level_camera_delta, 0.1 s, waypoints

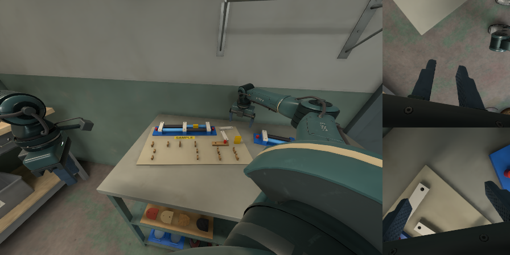R 293 405 648, 13 97 19, 82 0 -58, 106. L -338 316 223, -1 100 0, 51 0 -86, 30. Base. Head -40 34. Camera 1286, 0 56 83, 100 0 0

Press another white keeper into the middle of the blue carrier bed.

R472501516501466500500 L500500501500500500500 B500500500 E505501
